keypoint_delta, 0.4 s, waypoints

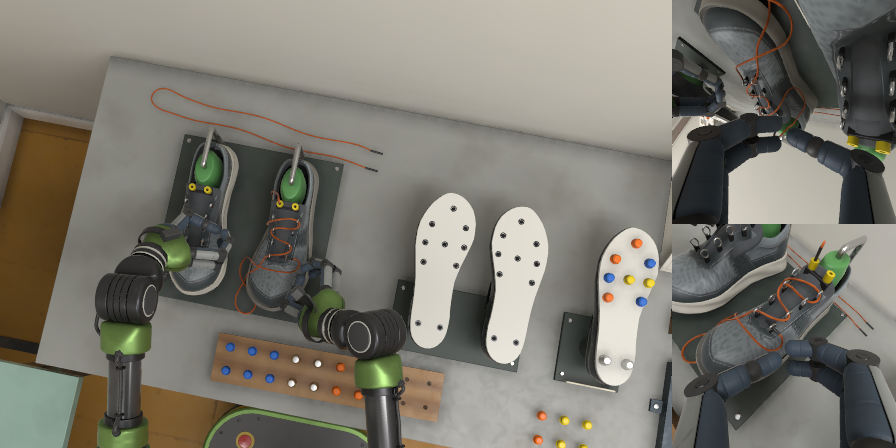R -79 1357 95, -31 66 68, 74 -27 61, 3, tips 0 -11 129, 12 10 131, -12 10 131. L -215 1309 160, 72 63 30, -58 30 76, 4, tips 0 11 129, 12 -10 131, -12 -9 131. Base. Camera 1452, -1 99 13, 100 1 0

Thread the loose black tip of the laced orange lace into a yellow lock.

R490513492511485522488455527t500500501i500499500m500500500 L500500500502499497497502504t500501500i500500500m500500500 B500500500
